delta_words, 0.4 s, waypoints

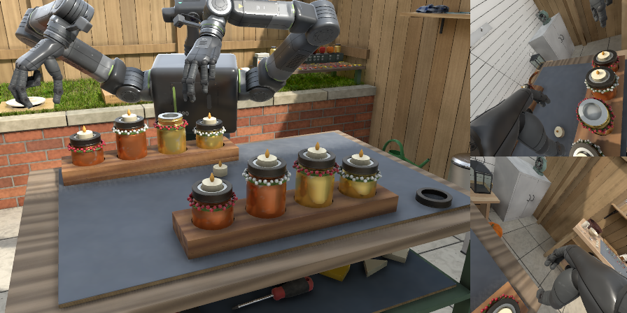R -449 215 923, -1 100 -1, -76 -1 -65, 48, tips 15 16 124, 23 78 125, 6 79 125, -10 40 66, -21 39 60. L -95 217 1017, -1 100 -2, 31 2 95, 84, tips 15 3 124, 24 -96 126, 7 -97 125, -10 -41 65, -22 -40 58. Base. Camera 1290, 0 36 93, 100 0 0

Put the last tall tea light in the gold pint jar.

R right 152 down 17 away 14 ccw 26 open 1t500500500i500501500m500500500r500500501l501500500 L right 147 down 22 near 55 ccw 16 open 1t500500500i500500500m500499500r500501501l501500501 B500500500
